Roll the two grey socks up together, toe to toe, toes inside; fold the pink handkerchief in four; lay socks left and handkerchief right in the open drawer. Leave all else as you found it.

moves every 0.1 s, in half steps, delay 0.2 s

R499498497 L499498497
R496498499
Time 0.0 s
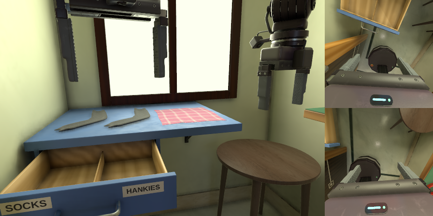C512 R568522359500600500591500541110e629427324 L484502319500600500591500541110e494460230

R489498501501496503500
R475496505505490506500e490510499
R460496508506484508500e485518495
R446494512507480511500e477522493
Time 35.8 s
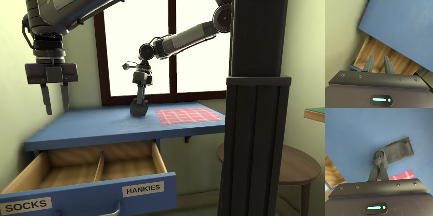C512 R474535452485597483517519597008e556458429 L428526376495600508581499558030e501458320

R493528529480466499500
R498526521486478497500
R499518513492488498523
R502508506494494499500
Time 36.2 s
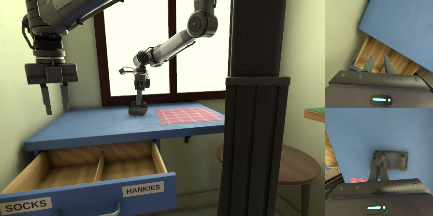C512 R471540459493593464486535593008e537460440 L428526376495600507581500558030e502458320

R502500503
R502496503
R501496504
hold
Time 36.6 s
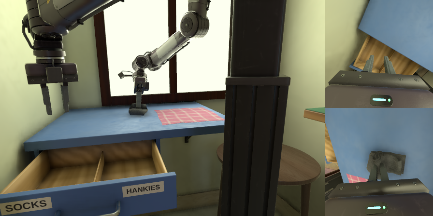C512 R471542462496591459481540590010e532459446 L428526376495600507581500558030e502458320

R501496504503500501500
R500496507511500502500
R499496513522500504500
R499498523536500507500
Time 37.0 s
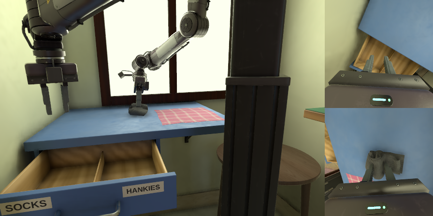C512 R471542463496591460481539590031e532459446 L428526376495600507581500558030e502458320

R495496532546500510500
R494480526544500511500
R496464515536502509506
R505458489527516504500
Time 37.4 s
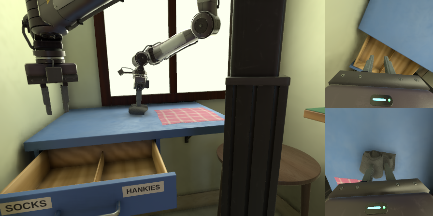C512 R470541468492598484479515597031e546459444 L428526376495600508581499558030e502458320

R514458464520534498513
R520468448518544495500
R521482446515546494515
R519492458512536497500
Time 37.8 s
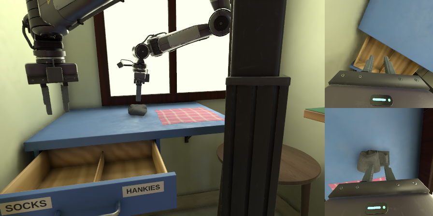C512 R471533466489599507492492599032e560456445 L428526376495600507581500558030e502458320

R514496474508524497500
R506498488503512498500
hold
hold
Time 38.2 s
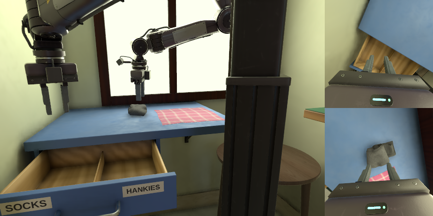C512 R475530457496598518518483597047e564454450 L428526376495600508581500558030e502458320

hold
hold
hold
R501512494500502500500
R501526487500504500500
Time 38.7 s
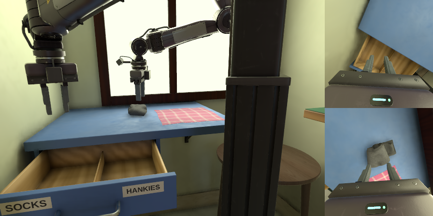C512 R475530457497598518519483597047e564454450 L428526376495600508581500558030e502458320

R502542479501508502500
R503552476501510502500
R505552482
R502546489500504500500
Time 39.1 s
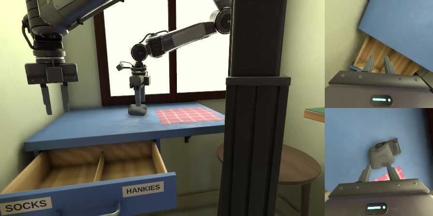C512 R475538453497598519524483596047e562454452 L428526376495600507581500558030e502458320

R501536494
R501526497
R502514499
hold
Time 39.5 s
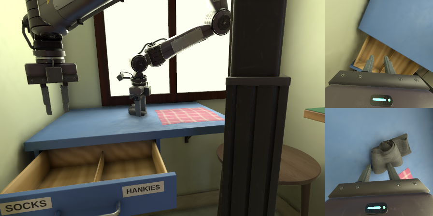C512 R475547452498598519527482595047e558455453 L428526376495600508581500558030e502458320

R502508499500498500489
hold
hold
hold
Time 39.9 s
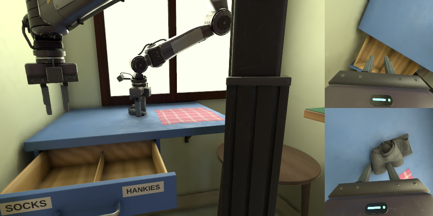C512 R475547452498598518526483595046e557455452 L428526376495600508581500558030e501458320

hold
R506504505502502499497
hold
R504504502
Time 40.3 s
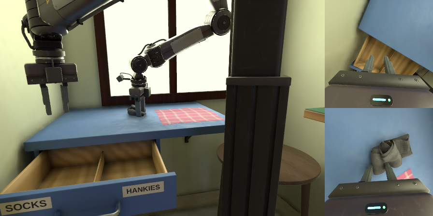C512 R475547451498598518526483595033e557455452 L428526376495600508581499558030e501458320

R503504505500500500490
R505504511
R507504510500498500490
R506504513500500500490
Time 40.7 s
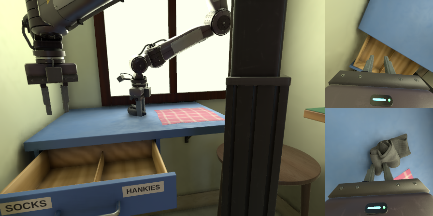C512 R475548452498598519527483595024e557455452 L428526376495600508581499558030e501458320

R506506513500500500493
R507506514499500498493
R508506512
hold
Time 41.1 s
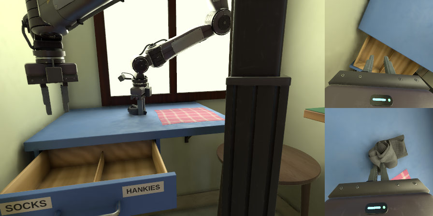C512 R475547455497598519526482595008e558455453 L428526376495600508581499558030e501458320

hold
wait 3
R509500492499500503500
R513496477498498508500
R516492453496498508500
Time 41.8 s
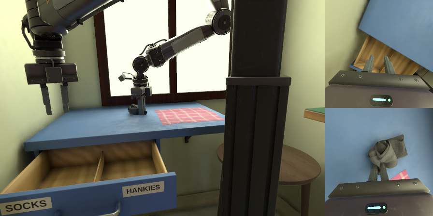C512 R475547455497598518526483595008e558455453 L428526376495600508581499558030e501458320

R517484433490498507500
R512474440483494507500
R506466467475486505500
R498460504472474505500
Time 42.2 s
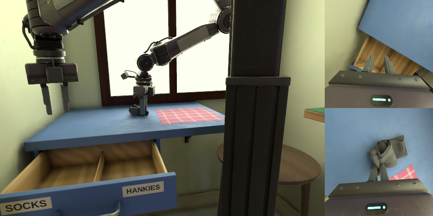C512 R478545446492599515526488596008e563453453 L428526376495600507581500558030e502458320

R494462533472462502500
R495470545476452500500
R493478543476448497500
R494488533479456498500
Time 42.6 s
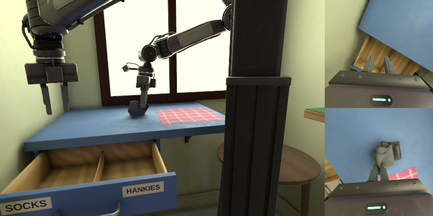C512 R478538444488599496512505599008e566455439 L428526376495600508581500558030e502458320

R494498523486468497500
R498504521491474497500
R492502520490474500500e459494574
R493508522488472496500e466478623
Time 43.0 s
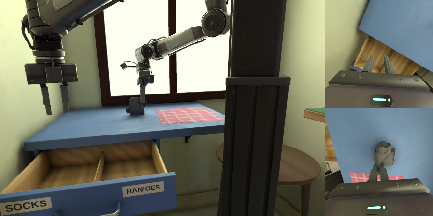C512 R476535453494597476477522595008e550459438 L427526376495600507581499558030e502458320

R500524532484470491500e449466627
R502532535483472490500e436468590
R499526527488480494500e441478548
R500516514493490497524
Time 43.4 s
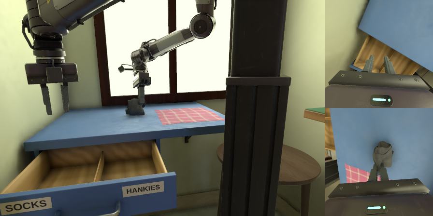C512 R475538459503594466458532585008e541455458 L428526376495600507581500558030e502458320

R501504504497496499500
R501498502
R499496503
R499496503
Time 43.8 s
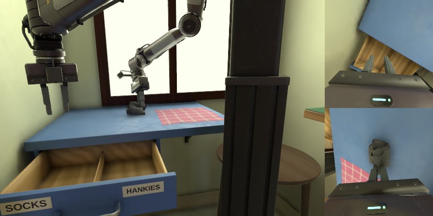C512 R475542463510591461452539578008e532452465 L428526376495600507581500558030e502458320

R498496504
R499496506504500502500
R500494510516500509500
R498496518529500517500
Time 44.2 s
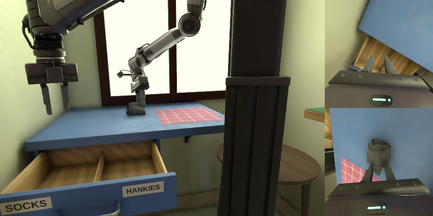C512 R474541464510591461451539578032e532452466 L428526376495600507581500558030e502458320

R497500531541500525500
R496488529543502527500
R497458517532504522500
R499440498518514512513
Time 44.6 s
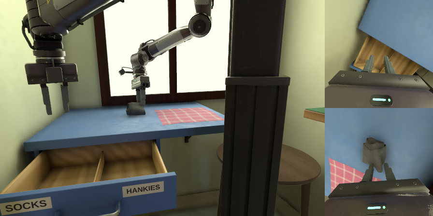C512 R473541469499598480448517584032e545453464 L428526376495600507581500558030e502458320

R503438476507534503500
R507450464501546497519
R508466465498540497500e499520450
R506480477498526497500e494514460
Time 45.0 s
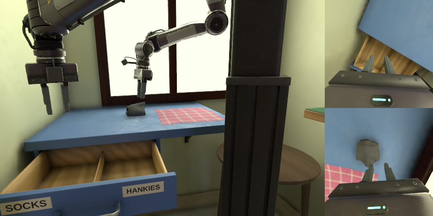C512 R474530469488599497459498591032e558452461 L428526376495600507581500558030e502458320

R504492488499512498500e493506483
R501498497
hold
hold
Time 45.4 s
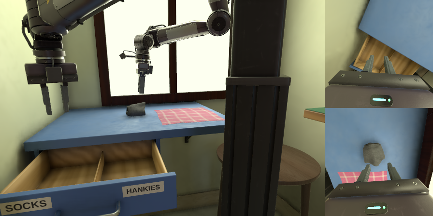C512 R474525464490599498479500598051e558454454 L428526376495600508581499558030e502458320

hold
hold
hold
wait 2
R503498498
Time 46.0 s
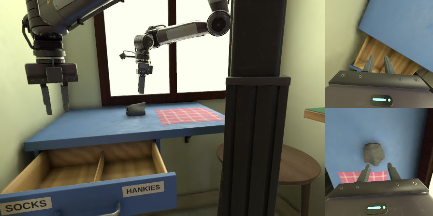C512 R474525464490599498479500598051e558454454 L428526376495600507581500558030e502458320

hold
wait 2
B500500498
B499500492
B498499482
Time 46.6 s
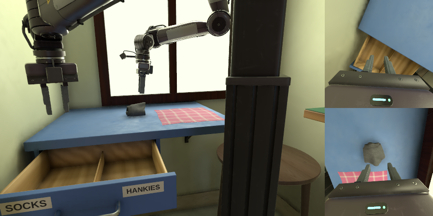C512 R475525464490599498479500598051e558454454 L428526376495600507581500558030e502458320

B496498471
B495498461
B494498452
B493497444
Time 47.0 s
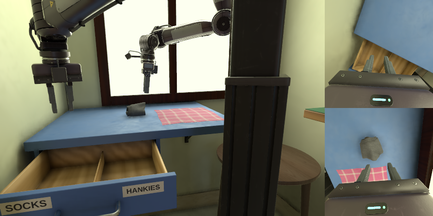C512 R482525467490599499486500599051e563454452 L429526383496600508585499553030e500458321

B493496437
B492496432
B491497427
B490497424
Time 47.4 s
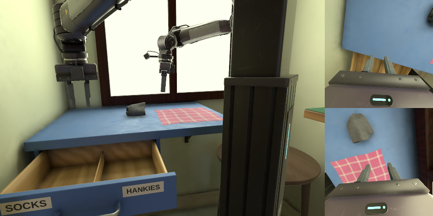C512 R503525473489599500503500600051e579454445 L436526400497600509593499537030e495458327

B491496422
R499498497 B491496421
B490496421
B490496424
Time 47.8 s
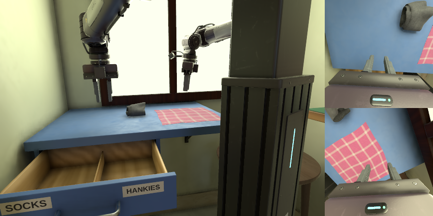C512 R531525476490599503527500596051e598454431 L449526420499600509599500514030e489458335

B491496427
B492497432
B493497438
B494497445
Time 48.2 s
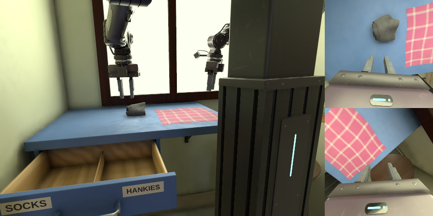C512 R559525472491599505548500588051e614454412 L466526437501600509600500491030e486458345

B494498453
B495498462
B497499471
B498499481
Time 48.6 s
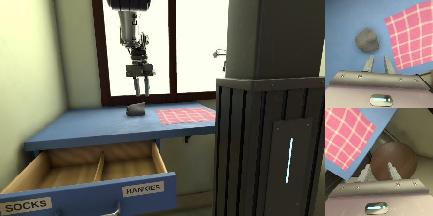C512 R577525466492599506562500579051e623454397 L480526446503600508597500475030e484458352

B499500492
hold
hold
hold
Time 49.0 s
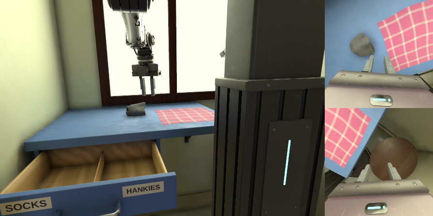C512 R582525463492599507565500576051e625454391 L484526448503600508596500471030e484458355

hold
hold
R486500501500504500500 L510500493500498500500
R468504506498510500500 L521502487500494500504
R441508513498520498500 L539506478500488500500
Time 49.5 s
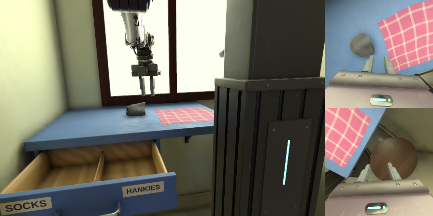C512 R582525464492599507565500576051e625454391 L484526448503600508596500471030e484458355

R419510516498526498497 L556510469500482500506
R403510519496532498500 L566512459500480500500
R395512523496534498500 L572512458500478500505
R393512523496534498500 L576512458498478500500
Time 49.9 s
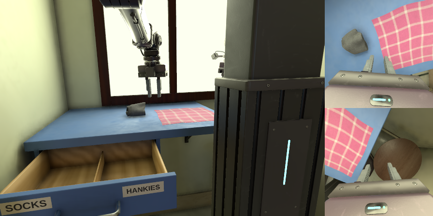C512 R570527466494600506575501567051e616457394 L493528443502600508598500479034e480457351

R395512523496534498500 L576512460498478500503
R395514523496534498500 L576512458500478500500
R397514523496534498500 L574512460500480500503
R401510521498532498500 L570510459498480500500
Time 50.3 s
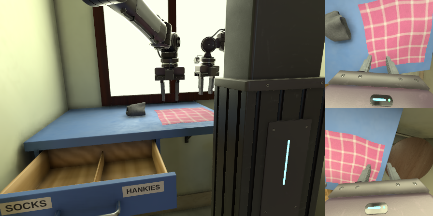C512 R547530472497600503589501545048e602459404 L509531434500600508600500496042e472455350

R409508518498530498497 L564510463498482500500
R433506513498522500497 L549506472500486500500
R462504508500512500500 L531504484500492500500
R484502503500506500497 L516500491
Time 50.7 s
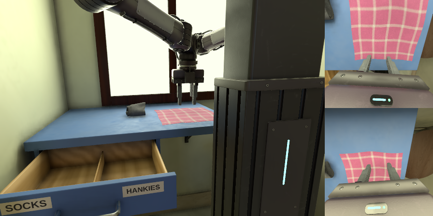C512 R525533477500600501598500521048e586456416 L524533426499600507599500512045e468456356

hold
hold
L500500498
hold
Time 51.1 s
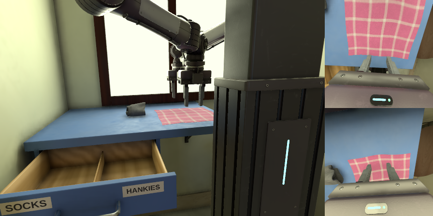C512 R520534478501600500599499515045e581454419 L528534424499600507599500515045e469457358

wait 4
R502498498
hold
hold
R502508498 L500510500
R502522498 L500522502
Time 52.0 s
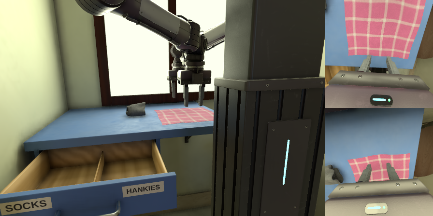C512 R520534478500600500599500515045e582454419 L528534424499600507599500515045e469457357

R502536498 L502536502
R502544498500502502500 L502544502
R502544498 L500544502
R502538498 L500538500
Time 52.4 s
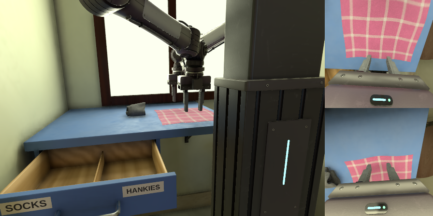C512 R520540478500600500599500515045e581454420 L528540425499600507599500515045e471457357

R500530498 L500530498
R500522498502500500489 L500522498502502500489
R500510498 L502512498
R502504494500500500490 L502504494500500500490
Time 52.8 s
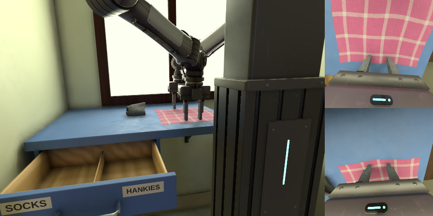C512 R520548478500600500599500514045e578452423 L528548425499600507599500515045e475458358

R504504490 L500504492
R504504490498500500490 L500504492
R504504490498500500490 L500504492500500500490
R504504490500500500490 L500504490500500500490
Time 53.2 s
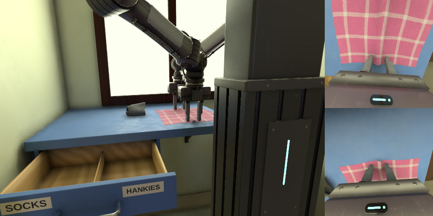C512 R520548477500600501599500514034e578452423 L528548424499600507599500515034e475458358

R505504488 L501504488500500500490
L500504490500500500490
R504504492498500500490 L500504492498500500490
R504504494498500500490 L500504494498500502490
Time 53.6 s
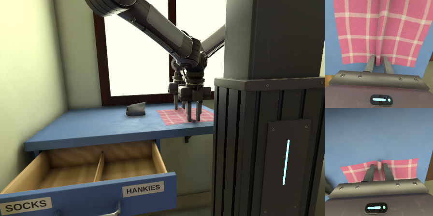C512 R520548476500600501599500515024e579452422 L528548423499600508599500515024e474458357

R504504494498500500490 L500504494500500502490
R504504494500500498490 L500504496500500500500
L498504496500500500493
R502504496498500500493 L498504496500500500493
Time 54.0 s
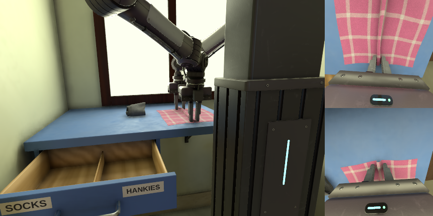C512 R520548476500600500599500515018e579452422 L529548423499600507599500515014e474458358

R504504496498500500493 L498504496500500500493
R504504496500500500493
hold
R504504496498500500494
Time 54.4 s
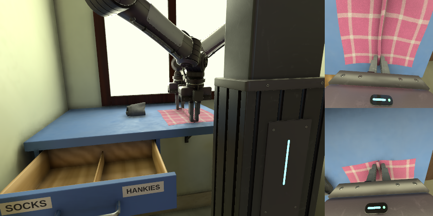C512 R520548476500600500599500515015e579452422 L528548423499600507599500515009e474458357

hold
hold
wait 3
R502504496e501494512
Re503490524
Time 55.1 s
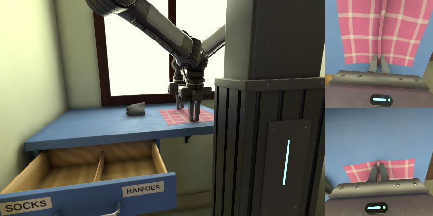C512 R520548476500600500599500515009e579452422 L528548423499600507599499515009e474458357

Re503486530
R502504496500500500500e500484532
Re498482532
R502496496 L498498496
